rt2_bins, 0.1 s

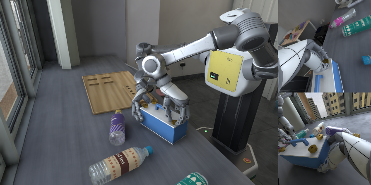R 673 61 40, -17 80 -58, 98 20 0, 85, tips 10 0 134, 26 105 137, 8 98 136, -11 46 60. L 664 232 107, 0 -1 -100, 50 -87 1, 15, tips 16 -35 133, 26 -65 135, 7 -67 135, -11 -43 68. Base. Camera 1076 702 521, -43 -79 -43, -88 48 0

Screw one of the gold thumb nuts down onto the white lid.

0 128 128 128 128 128 128 83 128 128 128 128 128 128 128 128 128 128 128 128 128 129 128 128 128 94 254 128 127 128 128 128 128 128 128 128 128 128 127 128 128 128
